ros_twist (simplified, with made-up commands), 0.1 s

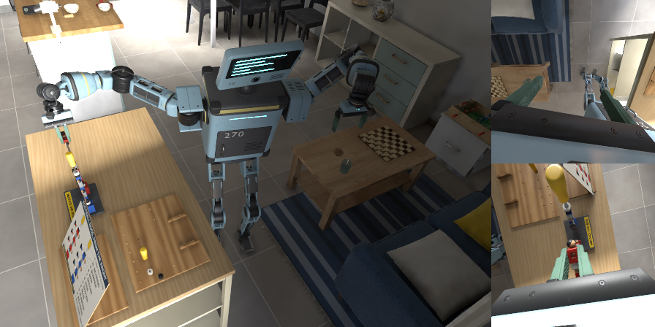R 50 -779 361, 36 9 -93, 25 -97 0, 17. L 334 367 513, 0 0 -100, 0 -100 0, 110. Base. Camera 1307 -389 1403, -67 23 -71, 25 97 8

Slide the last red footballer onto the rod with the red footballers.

right_twist: {linear: {x: 0.000, y: -0.005, z: -0.021}, angular: {x: 0.00, y: 0.00, z: 0.00}}
right_gripper: {position: 0.000}
left_twist: {linear: {x: 0.000, y: 0.000, z: 0.000}, angular: {x: 0.00, y: 0.00, z: 0.00}}
left_gripper: {position: 0.110}
cmd_vel: {linear: {x: 0.000, y: 0.000}, angular: {z: 0.00}}
